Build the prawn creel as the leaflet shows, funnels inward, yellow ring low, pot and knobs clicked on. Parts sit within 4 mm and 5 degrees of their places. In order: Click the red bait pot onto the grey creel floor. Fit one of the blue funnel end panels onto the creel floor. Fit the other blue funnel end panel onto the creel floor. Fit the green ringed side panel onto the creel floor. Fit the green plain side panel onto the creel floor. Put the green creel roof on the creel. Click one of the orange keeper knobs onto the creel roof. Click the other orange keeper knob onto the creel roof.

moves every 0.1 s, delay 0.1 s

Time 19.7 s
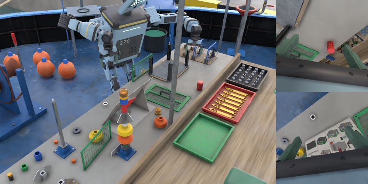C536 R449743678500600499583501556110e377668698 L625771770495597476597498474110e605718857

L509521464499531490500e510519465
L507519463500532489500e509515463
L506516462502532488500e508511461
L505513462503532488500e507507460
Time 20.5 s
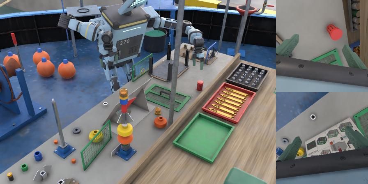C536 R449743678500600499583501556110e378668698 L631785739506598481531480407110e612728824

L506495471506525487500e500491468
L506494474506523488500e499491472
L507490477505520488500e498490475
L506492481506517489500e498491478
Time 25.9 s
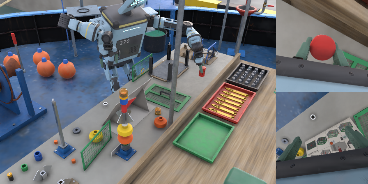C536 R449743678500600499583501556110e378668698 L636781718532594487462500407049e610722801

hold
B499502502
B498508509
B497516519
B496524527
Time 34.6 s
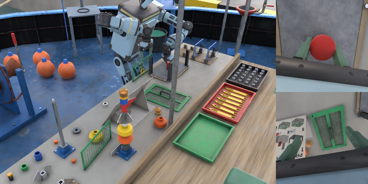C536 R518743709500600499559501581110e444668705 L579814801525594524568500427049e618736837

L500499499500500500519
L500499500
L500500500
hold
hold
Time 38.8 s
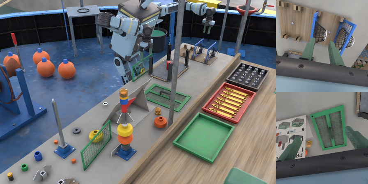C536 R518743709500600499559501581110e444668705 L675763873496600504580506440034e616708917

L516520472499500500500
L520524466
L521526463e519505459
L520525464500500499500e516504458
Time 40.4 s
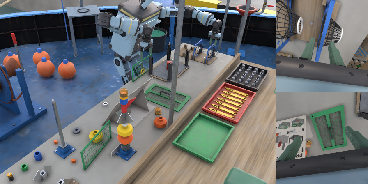C536 R518743709500600499559501581110e444668705 L688786849496600502580504440034e628715889

L500508500
hold
hold
L500500501500500500466
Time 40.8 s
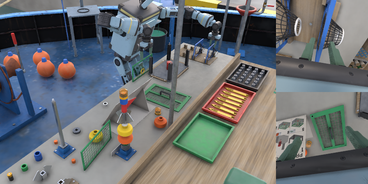C536 R518743709500600499559501581110e444668705 L689789848496600502580504440034e628717888

hold
hold
hold
hold
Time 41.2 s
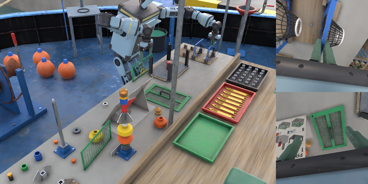C536 R518743709500600499559501581110e444668705 L688789849496600502580504440007e628717889

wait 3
L500489499
L500475499
L500461499
L497453498e499477505
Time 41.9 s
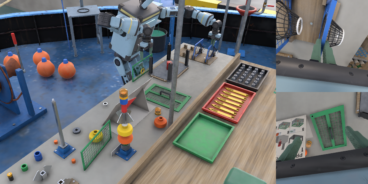C536 R518743709500600499559501581110e444668705 L689784849496600502580504440007e628715890

L491450494500497500500
L482453489500494500500
L472462483500490500500
L465468478500488500500
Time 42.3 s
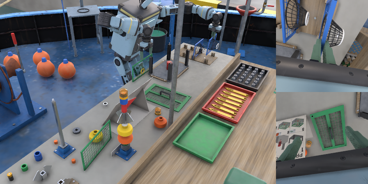C536 R518743709500600499559501581110e444668705 L684764846496600502583504444007e627706893

L461472476500487500500
L460475475500486500500
L459476474500486500500e498487501
L459477473500486500500
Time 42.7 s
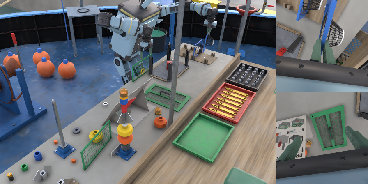C536 R518743709500600499559501581110e444668705 L668751836497600501592503461007e625702898

L459476473500486500500
L459477474499486500500
L459477474499486500500
L458479473500486500500e501485487
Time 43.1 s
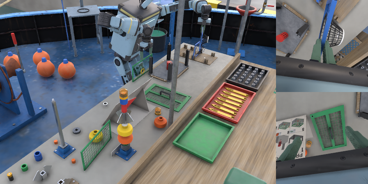C536 R518743709500600499559501581110e444668705 L653742827497600501598503478007e625696896

L458481473500486500500e501483483
L457483473500486500500e501484482
L457484472500485500500e501484479
L456487473500485500500e500484476
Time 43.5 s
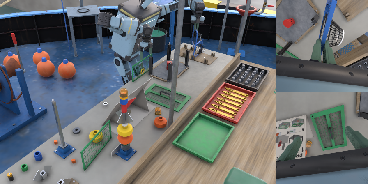C536 R518743709500600499559501581110e444668705 L632733814498600500600502501007e625690890

L456488472499485500500e498484474
L456492472500485500500e498483472
L456495472500484500500e496483466
L455495471500484499500e494481466
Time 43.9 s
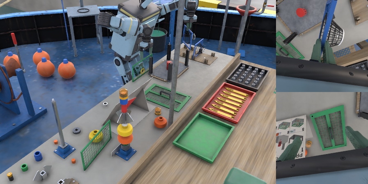C536 R518743709500600499559501581110e444668705 L613728802498600500597502524007e624683878

L455498472500485500500
L455498471499485500500
L456503472500484500500
L455503472500484499500e484484459
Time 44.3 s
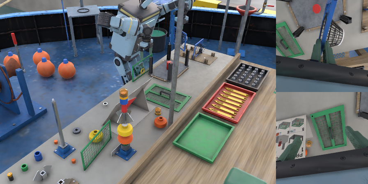C536 R518743709500600499559501581110e444668705 L593727790499600500589501545007e621676862

L455504472500485499500e481484459
L455504472500485500500e478486459
L456503471500485500500e475488458
L457506472500485500500e474491460
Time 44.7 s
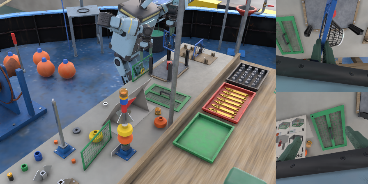C536 R518743709500600499559501581110e444668705 L573728778500600500576500564007e613669844

L461508475499486500500e474493464
L468514480499489500500e479498471
L480518488499493500500
L491520495500497500500
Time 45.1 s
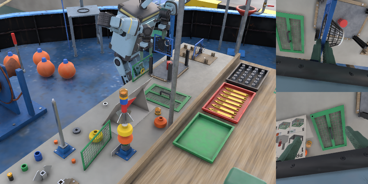C536 R518743709500600499559501581110e444668705 L556732768500600500562500578007e601666829

L498512499
hold
hold
hold
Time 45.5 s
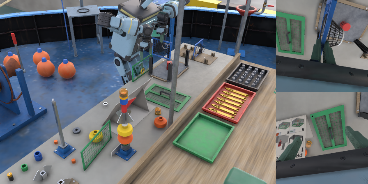C536 R518743709500600499559501581110e444668705 L554738766500600500560500580007e600668826

L499506500499500499500
L498512501
L497514502498500499500
L498513502498500499500
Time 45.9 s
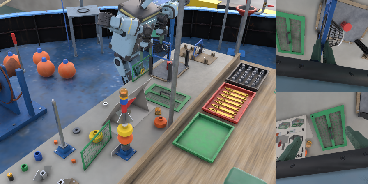C536 R518743709500600499559501581110e444668705 L553741767501600499560500580007e600669825

L499511501499500499500
L499508501
L499505501
L499503501
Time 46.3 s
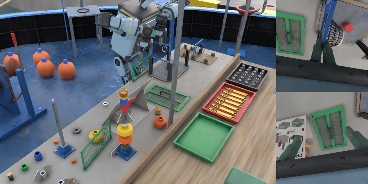C536 R518743709500600499559501581110e444668705 L553746767502600497560501580007e600670824

L501503499501500502500
L503503497502500503500
L503502498
hold
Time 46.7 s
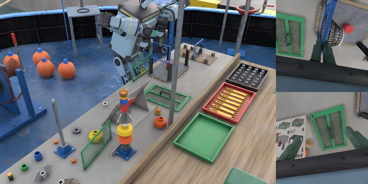C536 R518743709500600499559501581110e444668705 L553747767500600499560501580007e601672823

hold
hold
hold
L500511499
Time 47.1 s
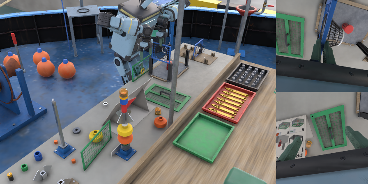C536 R518743709500600499559501581110e444668705 L553747767500600499560501580007e602672823

L500524499e501510493
L500536500e501514490
L500542500e501518489
L500545501e499521486
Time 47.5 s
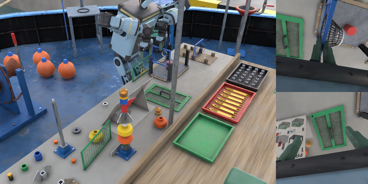C536 R518743709500600499559501581110e444668705 L553759766500600499560501580007e602676821

L500545501500500501500e500523487
L500543500e498522487
L500543500e498524487
L499535500e497519489
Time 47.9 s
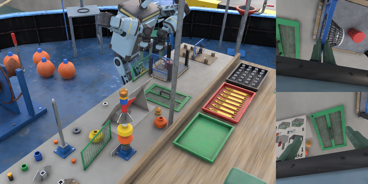C536 R518743709500600499559501581110e444668705 L553778766499600499560501580007e602685815

L499525500
L500513500
hold
hold
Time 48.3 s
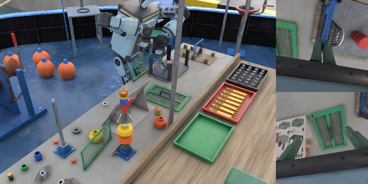C536 R518743709500600499559501581110e444668705 L553788766499600499560501580007e601692812

hold
L500500500500500500517
hold
hold
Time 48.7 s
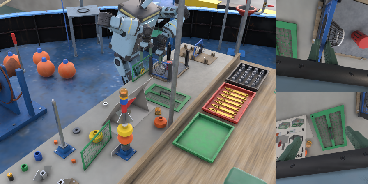C536 R518743709500600499559501581110e444668705 L553788766499600499560501580021e601692812

hold
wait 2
L500488500
L501476501
L505471506500498500500
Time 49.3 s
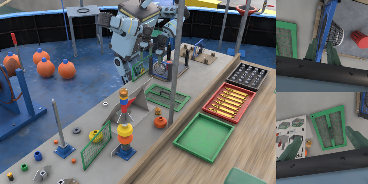C536 R518743709500600499559501581110e444668705 L553786766499600499560501580024e601691812

L510474514501495500500
L518482524501490500500
L525491533501486500503e517483531
L530495540501483500500
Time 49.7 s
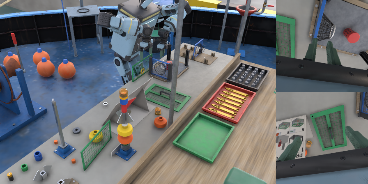C536 R518743709500600499559501581110e444668705 L558775772499600500553501585024e606683820

L532494543501482499500
L533494544501482499500
L533494543501482500500e517489551
L532495543501482500500e514490553
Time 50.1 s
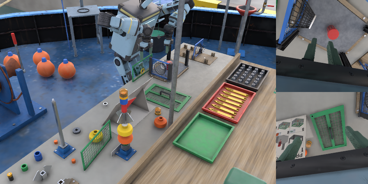C536 R518743709500600499559501581110e444668705 L572773790500600500529500596027e615677839

L532494543501483500500e512494557
L533494543501483500500e513506563
L533494543501482499503e514520570
L532495544501482500500e510532574
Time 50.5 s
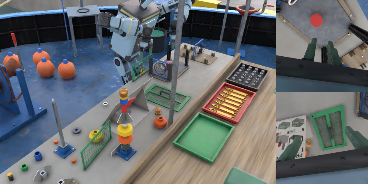C536 R518743709500600499559500581110e444668705 L586770808499600501504499600027e621676864

L533495543501482500500e501531572
L533494543501482500500e493531570
L533495543502482500500e486531566
L533494543502482499500e481530560
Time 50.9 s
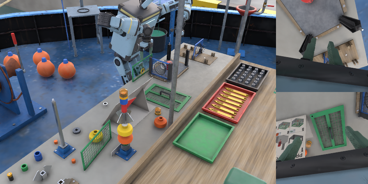C536 R518743709500600499559500581110e444668705 L601768827498600502476498597030e623689896

L534495543501482499500e475530555
L534494543501482500500
L534493543501482500503
L534494543502482500500
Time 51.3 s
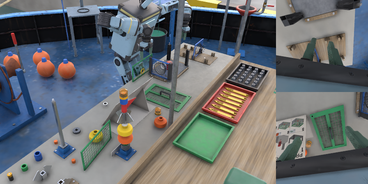C536 R518743709500600499559500581110e444668705 L615765846498600502451497587030e613702921

L534494543502482500500
L533494541501483500500
L531495539501484500500
L525496531501487500500
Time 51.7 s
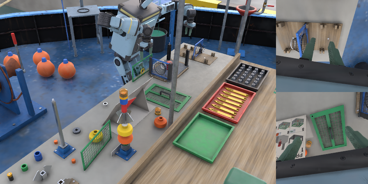C536 R518743709500600499559501581110e444668705 L629763864496600503430495571033e602711934

L518497522501491499500
L510498511501495499500
hold
hold
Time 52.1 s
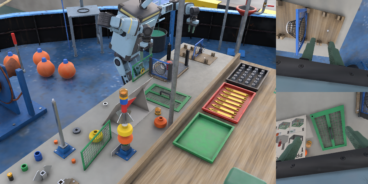C536 R518743709500600499559501581110e444668705 L637762874496600503420495560033e598714937

hold
hold
hold
L509506499
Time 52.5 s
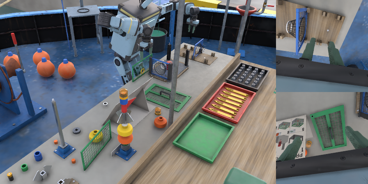C536 R518743709500600499559501581110e444668705 L637762874496600503420495560033e599713937

L518514497
L527522495
L534526495499500500500
L536528495
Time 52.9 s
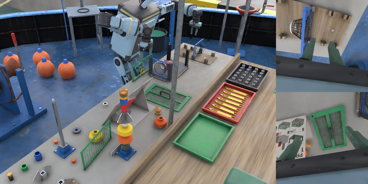C536 R518743709500600499559501581110e444668705 L646769872496600503420495560033e602711934

L534527495
L527522495
L519515497
L510508499
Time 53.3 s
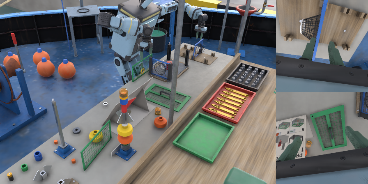C536 R518743709500600499559501581110e444668705 L659779870495600503420495560033e610709925

hold
L500500500
hold
hold
L500502500
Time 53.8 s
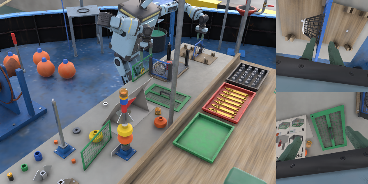C536 R518743709500600499559501581110e444668705 L661780870496600502420495560033e612708924

L500506500
L500513500
L500519499
L500519500
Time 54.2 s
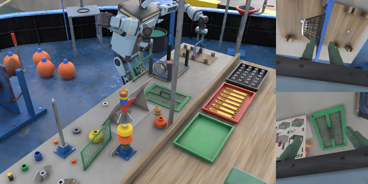C536 R518743709500600499559501581110e444668705 L661784870496600502420495560033e612709923

L500515500
L500508500
hold
hold
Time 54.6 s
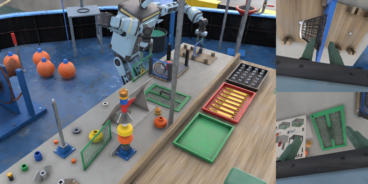C536 R518743709500600499559501581110e444668705 L661789870496600503420495560033e613710922

L500500500499500500467
hold
hold
hold
hold
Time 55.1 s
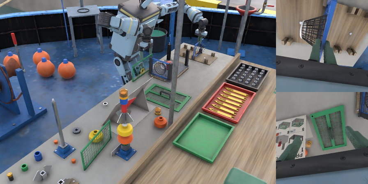C536 R518743709500600499559501581110e444668705 L661789870496600502420496560008e613710922

hold
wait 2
L500491500
L500480500
L500469500
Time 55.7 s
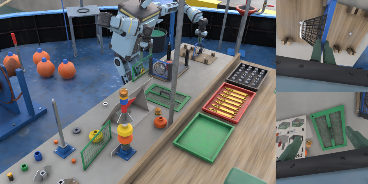C536 R518743709500600499559501581110e444668705 L661788870496600502420496560007e613710922

L500462500
L502457502
L503456505501500500500
L506460510
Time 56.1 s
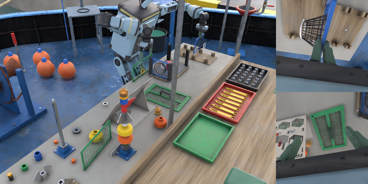C536 R518743709500600499559501581110e444668705 L661773870496600501420496560007e611708925

L508466514
L508475514
L507484511
L504492506
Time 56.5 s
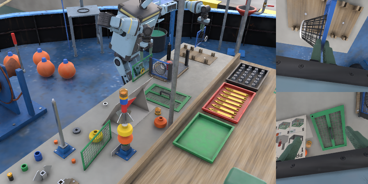C536 R518743709500600499559501581110e444668705 L664758875496600502420495560007e609707926

hold
hold
hold
B499498500
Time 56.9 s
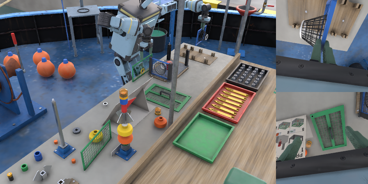C536 R518743709500600499559501581110e444668705 L665756877496600502420495560007e609706926

B495494500
B489488500
B483482499
L497498500 B478476499
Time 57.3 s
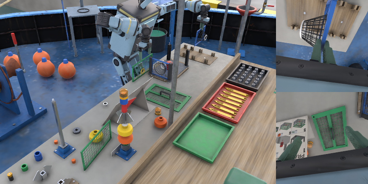C536 R514743708500600499559501581110e441668704 L661756876495600502420495560007e606706925

B474471499
B471468500
B470466499
B469465499
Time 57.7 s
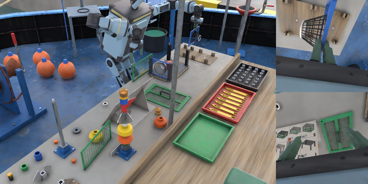C536 R497743705500600499559501580110e425668701 L644756872496600502420495560007e591706922

B469465499
B470467499
B472470499
B476473499
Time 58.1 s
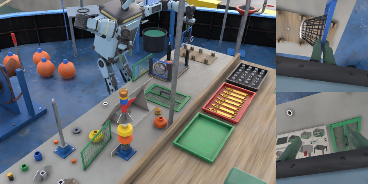C536 R476743701500600499560501580110e405668697 L624756868496600502421495561007e571706918

B480478500
B485483500
B491490500
hold
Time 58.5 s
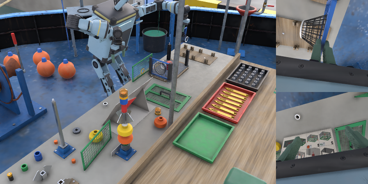C536 R464743698500600499560500580110e392668695 L612756865496600502421496561007e558706915

hold
hold
hold
hold
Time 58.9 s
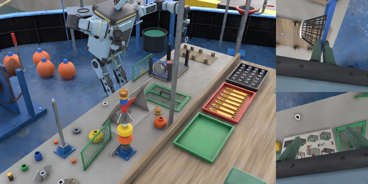C536 R465743699500600499560501580110e391668694 L613756866496600502421495561007e557706915

L505497495500504500500
L512496489500509500500
L518495483500514500500
L520493480500517499500
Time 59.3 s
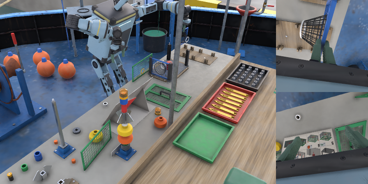C536 R464743699500600499560501580110e391668695 L616755862496600502426495568007e559705912

L519492479500518499500
L516492480499519499500
L513492480499519499500
L511491481499519500500
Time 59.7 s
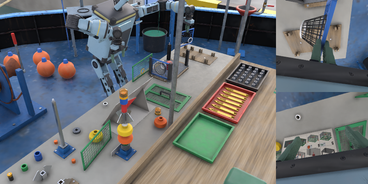C536 R464743699500600499560501580110e391668694 L623752853498600502448497585007e565702903

L508492482500519500500
L505492483500519499500e506491486
L502492484500519499500
L499491486499518500500
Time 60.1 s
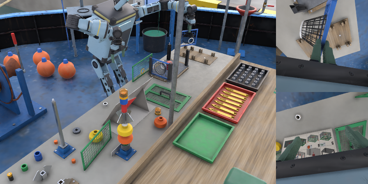C536 R465743699500600499560501580110e391668694 L626748846499600503474497597007e569699895

L495492487499518501500
L493492487499519500500
L490492487500519500500
L487491488500519500500
